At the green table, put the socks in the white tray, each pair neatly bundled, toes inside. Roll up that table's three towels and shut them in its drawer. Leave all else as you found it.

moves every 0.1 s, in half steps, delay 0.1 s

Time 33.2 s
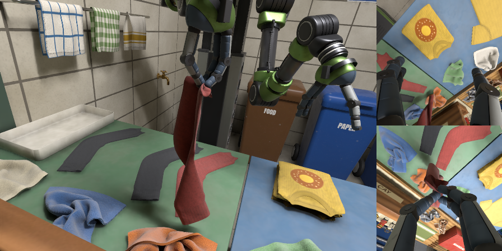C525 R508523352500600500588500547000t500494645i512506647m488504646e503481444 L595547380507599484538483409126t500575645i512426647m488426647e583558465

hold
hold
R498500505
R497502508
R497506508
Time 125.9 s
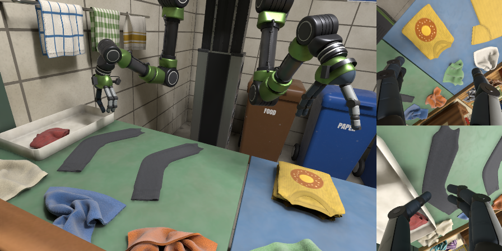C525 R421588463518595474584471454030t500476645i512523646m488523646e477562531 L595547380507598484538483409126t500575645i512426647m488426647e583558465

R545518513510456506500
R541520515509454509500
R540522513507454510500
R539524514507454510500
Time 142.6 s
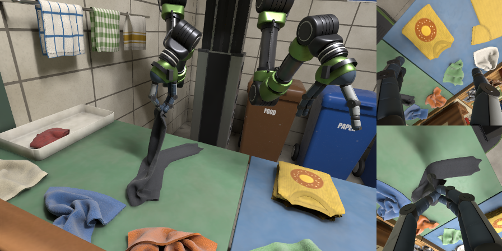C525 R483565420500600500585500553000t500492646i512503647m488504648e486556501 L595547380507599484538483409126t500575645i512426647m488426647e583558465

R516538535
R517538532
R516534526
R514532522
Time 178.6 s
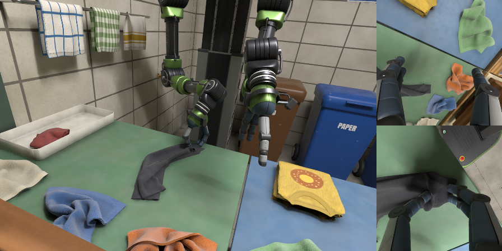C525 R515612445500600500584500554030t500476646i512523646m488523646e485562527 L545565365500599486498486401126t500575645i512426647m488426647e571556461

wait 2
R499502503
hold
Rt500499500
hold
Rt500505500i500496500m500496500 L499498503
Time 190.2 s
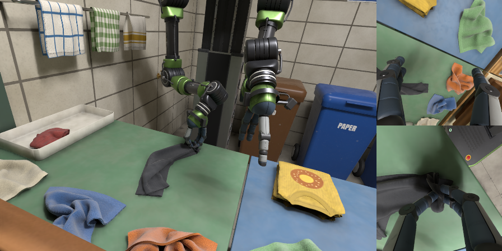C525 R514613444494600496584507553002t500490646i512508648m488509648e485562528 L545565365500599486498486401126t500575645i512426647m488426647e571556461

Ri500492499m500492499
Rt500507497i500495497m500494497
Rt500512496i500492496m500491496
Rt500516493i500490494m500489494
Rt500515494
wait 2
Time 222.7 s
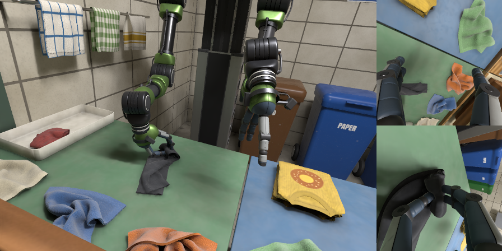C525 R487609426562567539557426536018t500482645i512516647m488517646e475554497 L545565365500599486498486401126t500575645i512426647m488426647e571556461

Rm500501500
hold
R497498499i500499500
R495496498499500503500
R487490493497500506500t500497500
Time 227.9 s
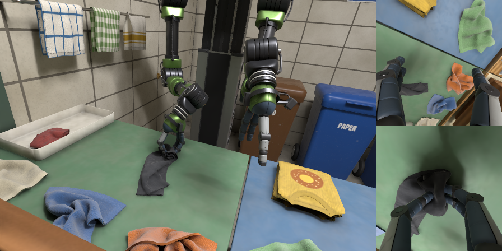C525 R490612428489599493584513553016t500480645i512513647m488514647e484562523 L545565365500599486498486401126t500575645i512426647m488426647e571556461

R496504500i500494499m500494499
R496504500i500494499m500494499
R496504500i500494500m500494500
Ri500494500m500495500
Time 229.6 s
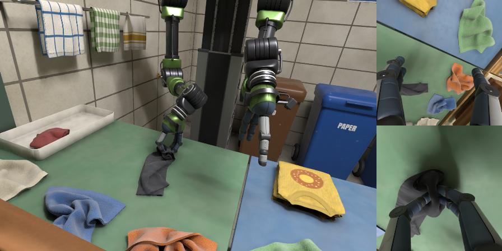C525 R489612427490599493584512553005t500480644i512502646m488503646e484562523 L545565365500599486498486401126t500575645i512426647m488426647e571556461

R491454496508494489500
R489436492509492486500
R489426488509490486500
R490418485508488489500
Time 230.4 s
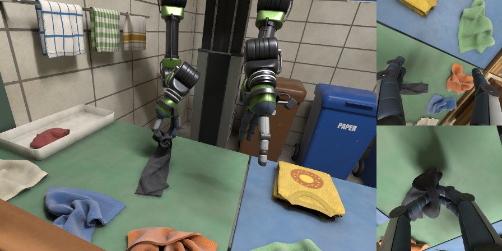C525 R487592422500600500579500562005t500480644i512502646m488503646e484560514 L545565365500599486498486401126t500575645i512426647m488426647e571556461

R491424453500488500500
R492424450500488500500
R493424452500488500500
R495424455498490501500
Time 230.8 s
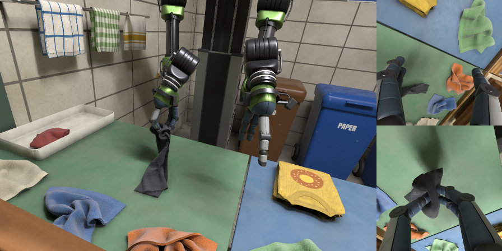C525 R485580415500600500574500567005t500480644i512502646m488502646e485557504 L545565365500599486498486401126t500575645i512426647m488426647e571556461

R494422458498490501500
R495422460500490500500
R496422462500490500500
R498424465500490500500
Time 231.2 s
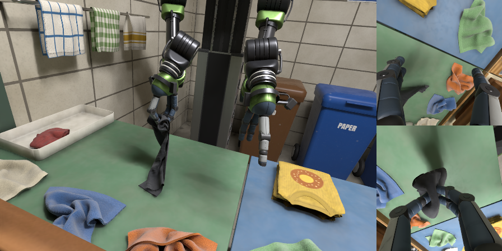C525 R484568407500600500570500571005t500480644i512502646m488502646e486553494 L545565365500599486498486401126t500575645i512426647m488426647e571556461

R498432470500492500500
R499444476500494500500
R498458483
R499472489500496500500
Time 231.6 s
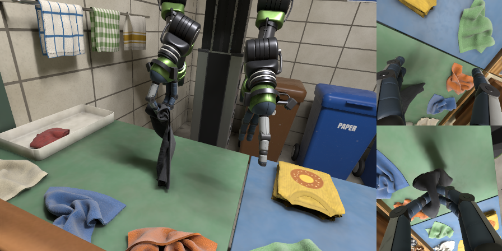C525 R484557402500600500567500574005t500480644i512502646m488502646e487549486 L545565365500599486498486401126t500575645i512426647m488426647e571556461

hold
hold
hold
hold
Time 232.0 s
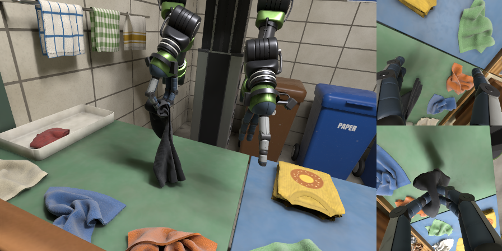C525 R484555401500600500566500575005t500480644i512502646m488502646e487548485 L545565365500599486498486401126t500575645i512426647m488426647e571556461

R499498503
hold
hold
hold
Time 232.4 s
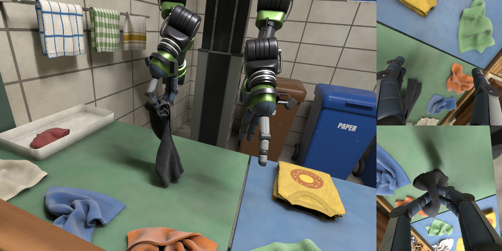C525 R484555401500600500566500575005t500480644i512502646m488502646e487548485 L545565365500599486498486401126t500575645i512426647m488426647e571556461

hold
hold
hold
hold
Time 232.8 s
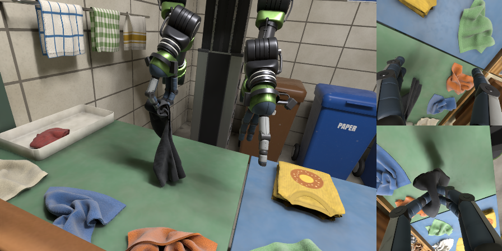C525 R484555401500600500566500575005t500480644i512502646m488502646e487548485 L545565365500599486498486401126t500575645i512426647m488426647e571556461

hold
hold
hold
hold
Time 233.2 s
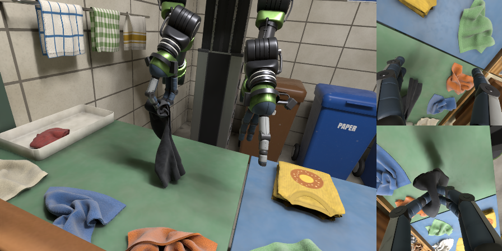C525 R484555401500600500566500575005t500480644i512502646m488502646e487548485 L545565365500599486498486401126t500575645i512426647m488426647e571556461

hold
hold
hold
hold
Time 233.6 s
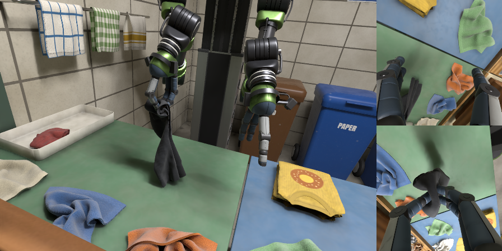C525 R484555401500600500566500575005t500480644i512502646m488502646e487548485 L545565365500599486498486401126t500575645i512426647m488426647e571556461

hold
hold
hold
R502500508
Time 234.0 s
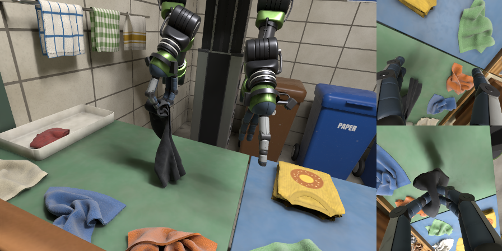C525 R484555401500600500566500575005t500480644i512502646m488502646e487548485 L545565365500599486498486401126t500575645i512426647m488426647e571556461

R505502518
R510510537
R517518554
R522530569
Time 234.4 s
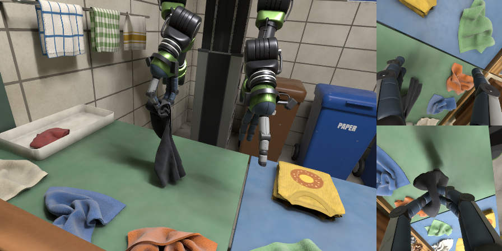C525 R485556404500600500566500575005t500480644i512502646m488502646e487550489 L545565365500599486498486401126t500575645i512426647m488426647e571556461

R527538578
R530548579
R529554577500498500500
R529560573
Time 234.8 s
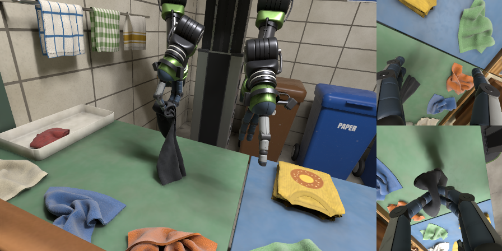C525 R489562416500600500566501575005t500480644i512502646m488502646e487556501 L545565365500599486498486401126t500575645i512426647m488426647e571556461

R528564571500496500500
R528566567
R529568564
R528566558500498500500
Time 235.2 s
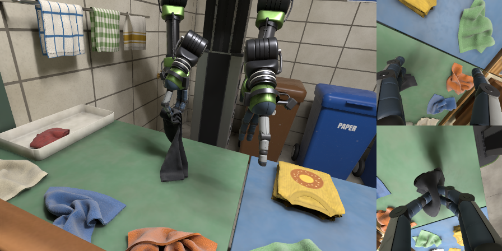C525 R494573427499600500565501576005t500480644i512502646m488502646e486560514 L545565365500599486498486401126t500575645i512426647m488426647e571556461

R525562552502498499500
R518548540
R514532527
R507516514500498500500
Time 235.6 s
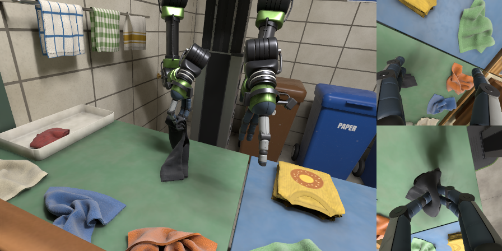C525 R498582434500600500564500577005t500480644i512502646m488502646e484562523 L545565365500599486498486401126t500575645i512426647m488426647e571556461

hold
hold
hold
hold
hold
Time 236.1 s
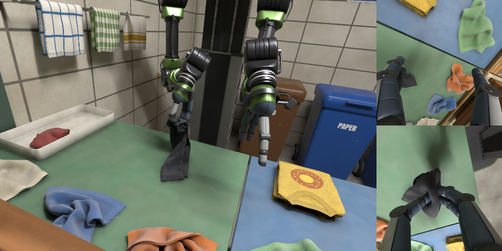C525 R499584435499600500564500577005t500480644i512502646m488502646e484562524 L545565365500599486498486401126t500575645i512426647m488426647e571556461

R503506510
R506514517
R514530531500498500500
R519542542
R524550551499496498500
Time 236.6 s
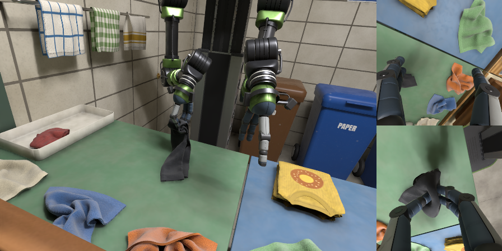C525 R500588439499600500563500578005t500480644i512502646m488502646e483562528 L545565365500599486498486401126t500575645i512426647m488426647e571556461

R525554552
R524554555
R523554553500496500500
R521546545
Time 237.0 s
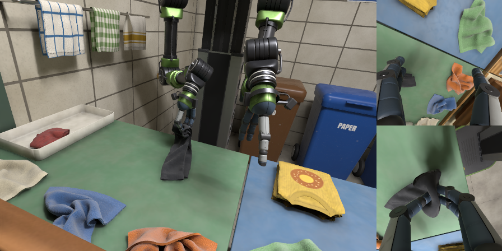C525 R504596447500600500562500579005t500480644i512502646m488502646e479562537 L545565365500599486498486401126t500575645i512426647m488426647e571556461

R516534535
hold
R504508512
hold
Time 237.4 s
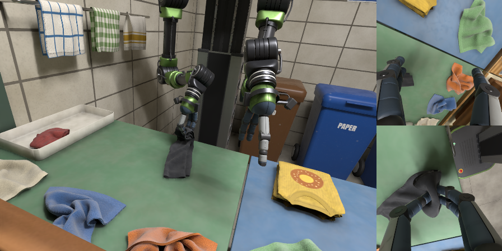C525 R506601451500600500561500579005t500480644i512502646m488502646e477562540 L545565365500599486498486401126t500575645i512426647m488426647e571556461

hold
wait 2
R500500500500498500500
R500500500502494499500
R498502496506488495500
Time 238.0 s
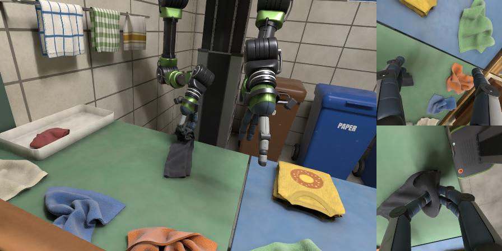C525 R506601451500600500560500580005t500480644i512502646m488502646e477562540 L545565365500599486498486401126t500575645i512426647m488426647e571556461

R495502494512482492500
R492504488517476489500
R492504484520472487500
R492504480527470486500
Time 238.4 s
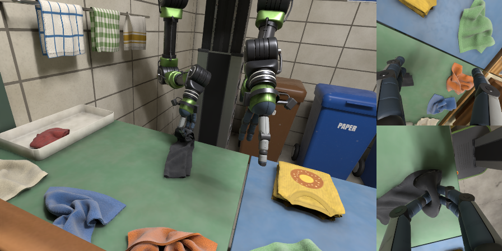C525 R506602450505599509550490586005t500480644i512502646m488502646e479562538 L545565365500599486498486401126t500575645i512426647m488426647e571556461

R493504477530470484500
R492504475533472485500
R491504473535472484500
R492502471537474485500
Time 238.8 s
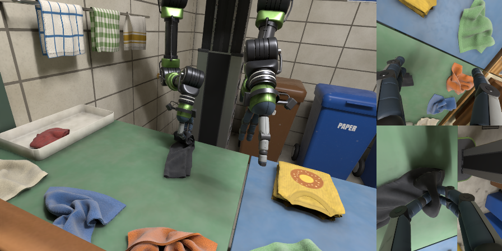C525 R505603446510596528534471589005t500480644i512502646m488502646e482562528 L545565365500599486498486401126t500575645i512426647m488426647e571556461

R493504470538476487500t500509498
R493506470539478489500
R492508468540478491500
R492512468540478491500
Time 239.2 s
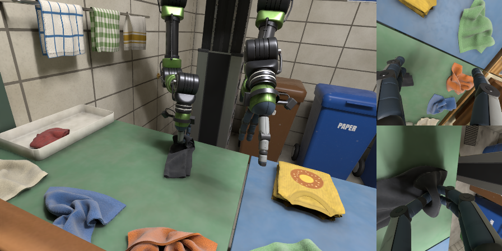C525 R503604442511586550520449584004t500481644i512502647m488503646e484560513 L545565365500599486498486401126t500575645i512426647m488426647e571556461

R492514466541480492500i500491496
R493516470537482492500
R495514473531486495500
R497512481521490498500
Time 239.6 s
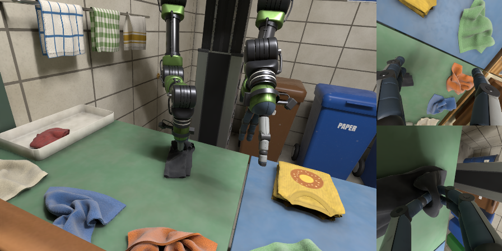C525 R502606437508573568509431572004t500481644i512502647m488503646e486554497 L545565365500599486498486401126t500575645i512426647m488426647e571556461

R499506489513494500500
R498504496
R500500500502498499500
R498500501
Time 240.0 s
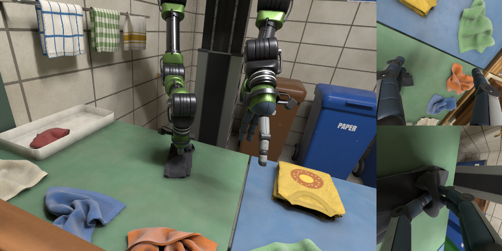C525 R502607435507568573507427568004t500481644i512502647m488503646e487552492 L545565365500599486498486401126t500575645i512426647m488426647e571556461

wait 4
Ri500491496
Rt500506498i500498497m500500498
Rt500502500i500509499m500510500
Rt500499501i500516499m500515500
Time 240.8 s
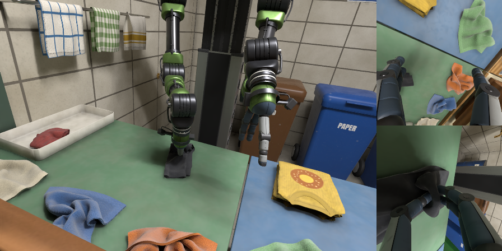C525 R502607435507569572507427568006t500481644i512504647m488504646e487552492 L545565365500599486498486401126t500575645i512426647m488426647e571556461

Ri500515500m500514500
Rt500498501i500511500m500510500
Ri500504501m500504501
hold
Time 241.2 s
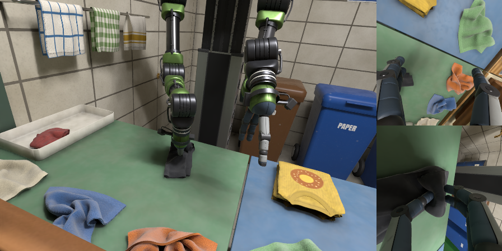C525 R502607435507569573507427568022t500480645i512519646m488519646e487552492 L545565365500599486498486401126t500575645i512426647m488426647e571556461

hold
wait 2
R498492492
R498486483496500500500
R496474475489500501500
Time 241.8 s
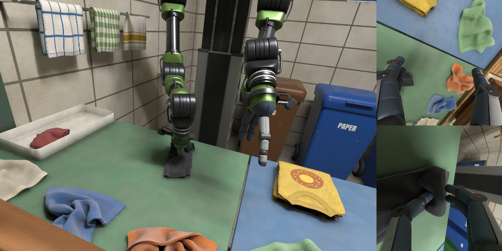C525 R502606434507569572507427568022t500480645i512519647m488519647e487552491 L545565365500599486498486401126t500575645i512426647m488426647e571556461

R498468474483502502500
R497460481472502503500
R497460490463504503500
R499462498462504504500
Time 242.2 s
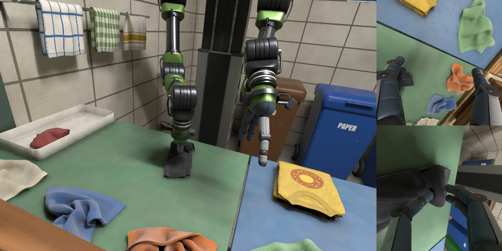C525 R501601430506578563508437577022t500480645i512519647m488519647e486553494 L545565365500599486498486401126t500575645i512426647m488426647e571556461

R499468503466506504500
R500480504477504503500
R499490503
hold
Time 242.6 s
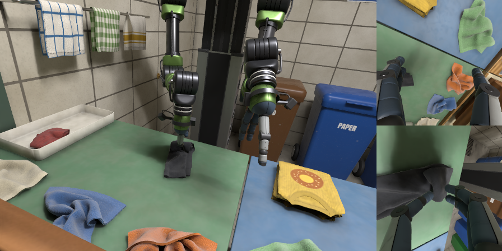C525 R501598430506587550511450586022t500480645i512519647m488519647e486556501 L545565365500599486498486401126t500575645i512426647m488426647e571556461

hold
hold
hold
R501496506496502500500t500492500i500508500m500508500
R502494512489502501500t500484500i500516500m500516500
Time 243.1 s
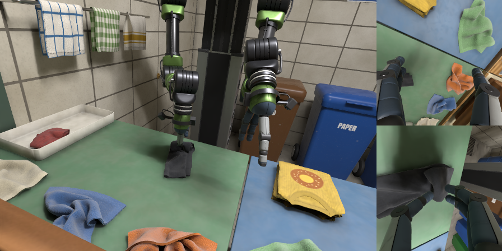C525 R501598429506587549512450586023t500480645i512519647m488519647e486556501 L545565365500599486498486401126t500575645i512426647m488426647e571556461

R505494522477506503500
R506492533464508505500
R507492539456510507500
R509494543453510509500
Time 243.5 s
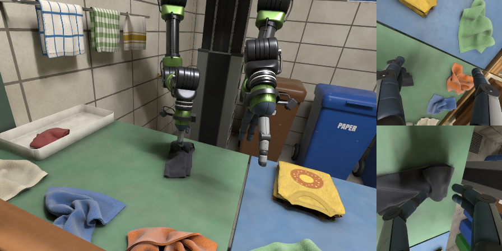C525 R502597432506593537515463592053t500465646i512534647m488534647e485560513 L545565365500599486498486401126t500575645i512426647m488426647e571556461

R507500544451510510500
R509506543451510510500
R507514544452510511500
R508520541454510510500
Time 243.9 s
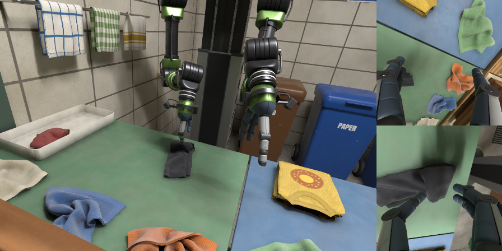C525 R503597438502599510522490597054t500464645i512535647m488535647e481562532 L545565365500599486498486401126t500575645i512426647m488426647e571556461

R506518533462508509500
R504514525471504506500
R503508514484502504500
hold
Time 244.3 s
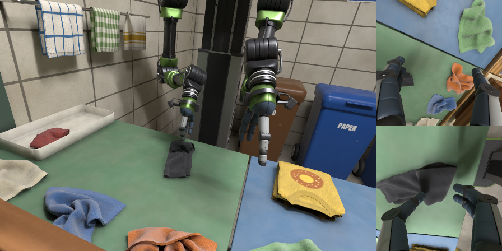C525 R504600443497599490526511596054t500464645i512535647m488535647e476562544 L545565365500599486498486401126t500575645i512426647m488426647e571556461

hold
hold
hold
hold
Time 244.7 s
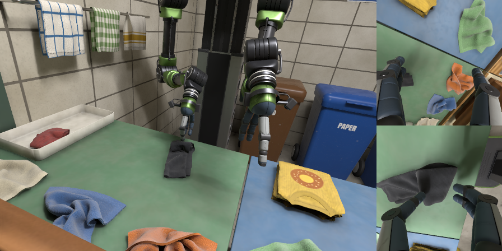C525 R504601443497599488526513596054t500464645i512535647m488535647e476562544 L545565365500599486498486401126t500575645i512426647m488426647e571556461

hold
R501506502500504500500
R503516501500508500500
R505530502500514500500
R506538503500516500500
R504544503500516500500
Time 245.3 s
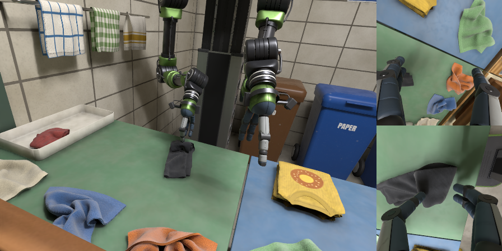C525 R505604443496599488531512594054t500464645i512535647m488535647e476562543 L545565365500599486498486401126t500575645i512426647m488426647e571556461

R501546502500516500500
R501542502500512500500
R501532502
R501520502500504500500
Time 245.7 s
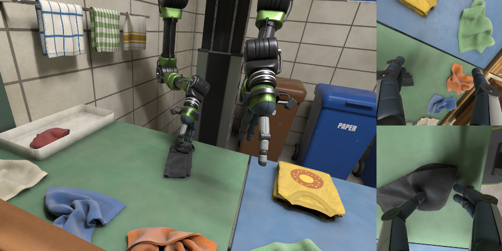C525 R505611443495599489538512591054t500464645i512535647m488535647e476562543 L545565365500599486498486401126t500575645i512426647m488426647e571556461

hold
hold
hold
R499502503500500500500t500504500i500495499m500495499
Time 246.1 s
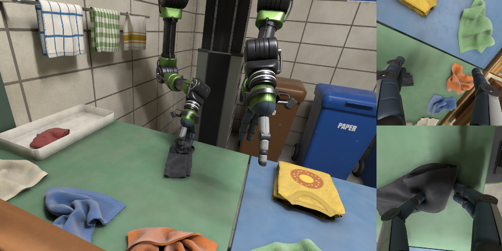C525 R505612443495599488540513591054t500464645i512535647m488535647e476562542 L545565365500599486498486401126t500575645i512426647m488426647e571556461

R498502501t500505500
R497502499i500495500m500495500
R497502499t500505500i500495500m500495500
R497502499t500505500
